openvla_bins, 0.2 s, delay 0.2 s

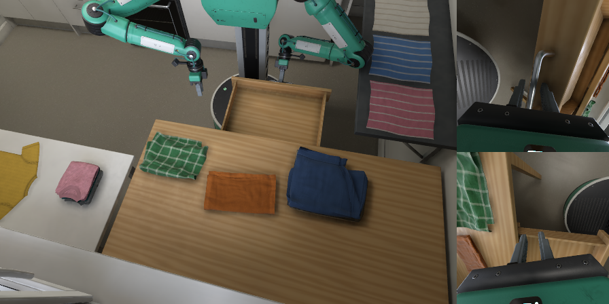R -129 -280 1338, 8 65 76, 9 -76 64, 22. L 284 -377 1576, -10 93 35, -25 32 -91, 31. Base. Camera 1984, -9 -43 -90

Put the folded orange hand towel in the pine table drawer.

128 128 128 128 128 128 51 129 118 124 127 128 128 71 128 128 128
